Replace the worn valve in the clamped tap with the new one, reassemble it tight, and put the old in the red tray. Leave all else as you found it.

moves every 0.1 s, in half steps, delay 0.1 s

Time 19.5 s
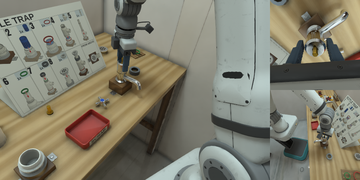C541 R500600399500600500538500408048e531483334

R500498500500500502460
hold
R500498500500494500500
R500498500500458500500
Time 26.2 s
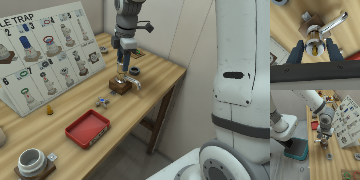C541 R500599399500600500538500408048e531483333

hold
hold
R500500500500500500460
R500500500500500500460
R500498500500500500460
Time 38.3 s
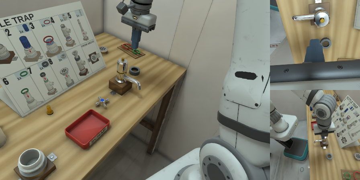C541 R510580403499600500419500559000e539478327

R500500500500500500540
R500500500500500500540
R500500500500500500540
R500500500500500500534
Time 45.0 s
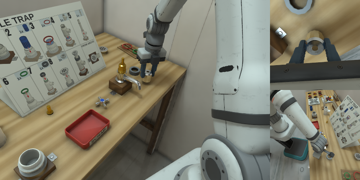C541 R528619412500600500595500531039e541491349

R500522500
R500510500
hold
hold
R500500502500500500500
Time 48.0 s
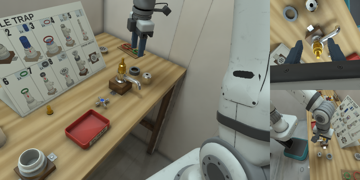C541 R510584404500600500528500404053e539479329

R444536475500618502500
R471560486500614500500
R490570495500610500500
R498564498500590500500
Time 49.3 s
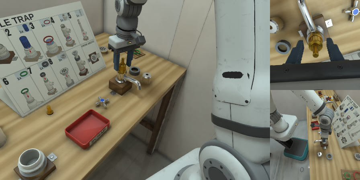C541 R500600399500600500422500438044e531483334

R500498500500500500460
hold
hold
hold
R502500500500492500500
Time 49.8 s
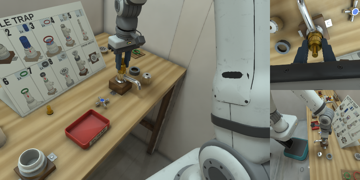C541 R500600399500600500422500438027e531483334

R502500500500452500500
R502498500500410500500
R502498500500384500500
R502498500500378500500
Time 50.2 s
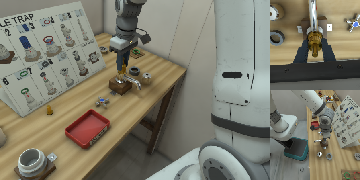C541 R500600399500600500452500412027e531483334

R502498500502378500500
R502498500502380500500
R502498500502380500500
R502498500502380500500
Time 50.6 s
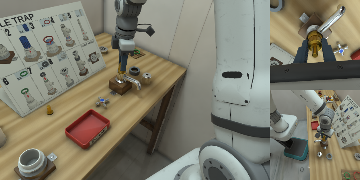C541 R500600399500600500533500406027e531483334

R502498500502380500500
R502498500502380500500
R502498502502378500500
R502498502502378500500
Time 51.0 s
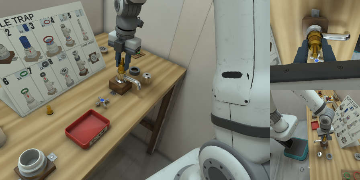C541 R500600399500600499592500461027e531483334

R502498502502380500500
R502498502502380502500
R502498502502380502500
R500498500502380502500
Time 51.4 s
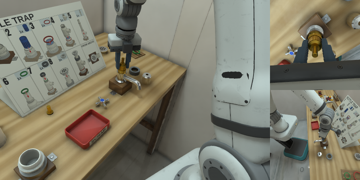C541 R500600399500600500591500542027e531483334

R500498500500380500500
R500498500500378500500
R500498500500380500500
R500498500500382500500
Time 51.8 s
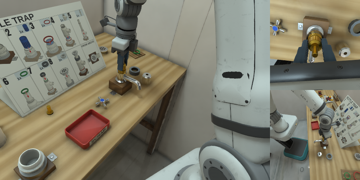C541 R500600399500600500529500596027e531483334

R500498500500382500500
R500498500500380500500
R500498500500380500500
R500498500500380500500
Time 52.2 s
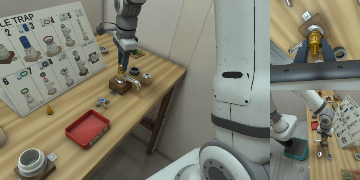C541 R500600399500600500449501586027e531483334

R500498500500382502500
R500498500500382502500
R500498500500380500500
R502498500502388500500
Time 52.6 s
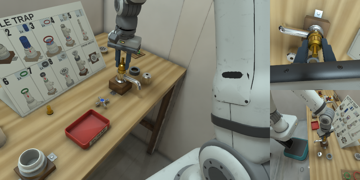C541 R500600399500600500402500520027e531483334

R502498500500428502500
R502498500500470500500
hold
hold
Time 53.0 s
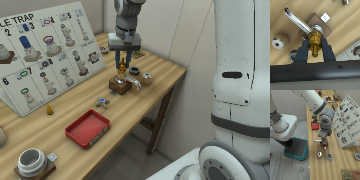C541 R500600399500600500403500477027e531483334

R502500500500500500510
R502500500500500500509
hold
hold
R500498500500508500500
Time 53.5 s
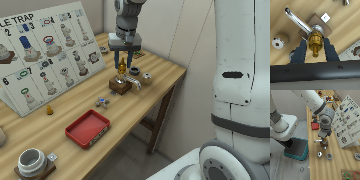C541 R500600399500600500403500477036e531483334

R500498500500546500500
R500500500500590500500
R500500500500614500500
R500500500500618500500
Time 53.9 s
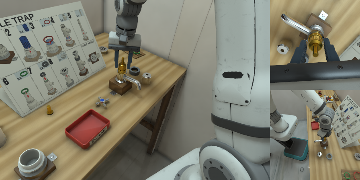C541 R500600399500600500400500508036e531483334

R500500500500618500500
R500500498500618500500
R500500498500618500500
R500498500500616500500
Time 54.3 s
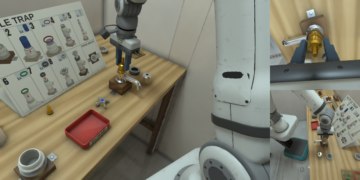C541 R500600399500600500438500578036e531483334

R500498500500616500500
R500500500500618500500
R500500500500618500500
R500500500500618500500
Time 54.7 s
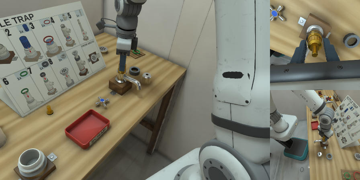C541 R500600399500600500515500599036e531483334

R500500500500618500500
R500500500500618502500
R500500500500618502500
R500498500498618500500
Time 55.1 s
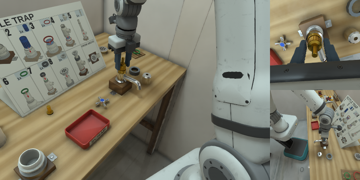C541 R500600399500600500583500556036e531483334

R500498500498618500500
R500500500500618500500
R502500500500618500500
R500500498500618500500
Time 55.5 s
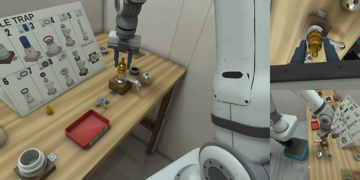C541 R500600399500600500597500477036e531483334

R500500500500618500500
R500500500500610500500
R500498500500572502500
R500500500500530502500
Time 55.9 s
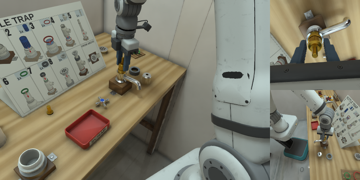C541 R500600399500600500550500414036e531483334

R500500500500506500500
hold
hold
R500498498500498500464
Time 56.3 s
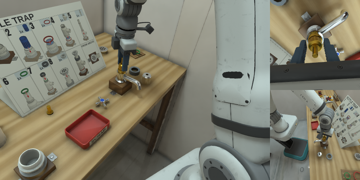C541 R500600399500600500538500408036e531483334

hold
R500500500500500500500
hold
hold
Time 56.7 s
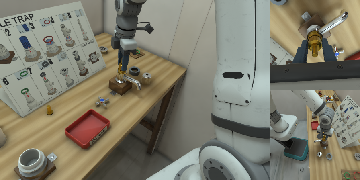C541 R500600399500600500539500408028e531483334

hold
R502500500500492500500
R502500500500454500500
R502500500500412500500
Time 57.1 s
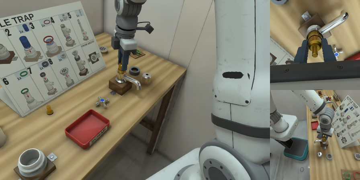C541 R500600399500600500543500410028e531483334

R502500500500388500500
R502500500500382500500
R502500500500380500500
R502500500500380500500
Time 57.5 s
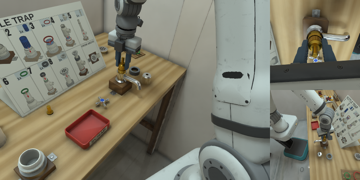C541 R500600399500600500593500464028e531483334

R502500500502380500500
R502500500502380500500
R502500500500380500500
R502500500500382500500
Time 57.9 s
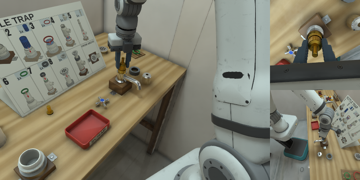C541 R500600399500600500590500545028e531483334

R502500500500382500500
R502500500500382500500
R502500500500380500500
R502500500502380500500
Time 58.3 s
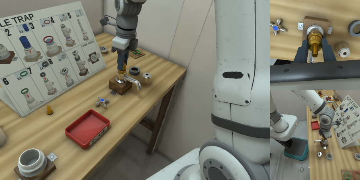C541 R500600399500600500528500596028e531483334

R502500500502380500500
R502500500502382500500
R502500500502382500500
R502500500502382500500
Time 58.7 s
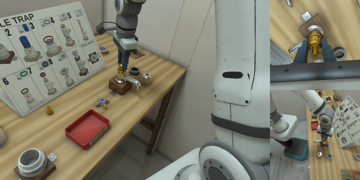C541 R500599399500600500449500586028e531483334

R502500500502380500500
R502500500502380500500
R502500500502380500500
R502500500500388500500
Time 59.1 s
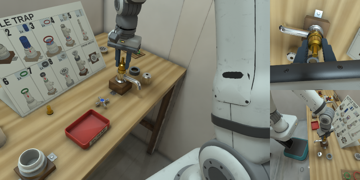C541 R500599399500600500405500530028e531483334

R502500500500428500500
R502500500500470500500
hold
hold
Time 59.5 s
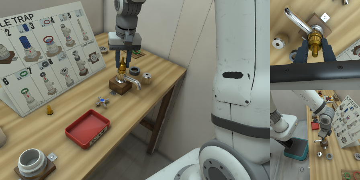C541 R500599399500600500403500478028e531483333

R502500500500500500510
R502500500500500500508
hold
hold
R500500500500508500500
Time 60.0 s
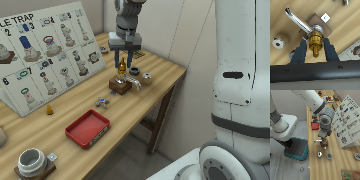C541 R500599399500600500403500478036e531483334

R498500500500546500500
R500500500500588500500
R500500500500612500500
R500500500500618500500
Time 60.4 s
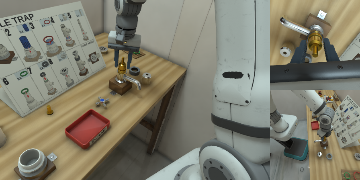C541 R500600399500600500402500517036e531483334

R500498500500618500500
R500500500500618500500
R500500500500618500500
R500500500500618500500
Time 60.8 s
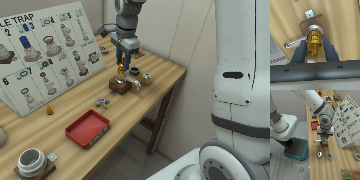C541 R500600399500600500446500584036e531483334

R500498500500618500500
R500498500500618500500
R500500500500618500500
R500500500500618500500
